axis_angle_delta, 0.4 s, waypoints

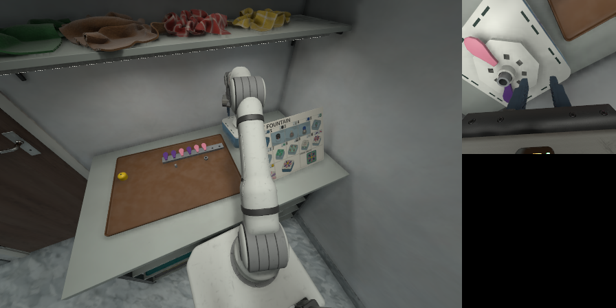R 743 -231 160, 15 -9 -98, 51 86 0, 35. Base. Camera -4 117 707, 61 -28 -74, -41 -91 0

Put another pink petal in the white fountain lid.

position: -3.1 14.3 -4.3; rotation: -0.01 0.01 1.00 16.9
base: 0.0 0.0 0.0
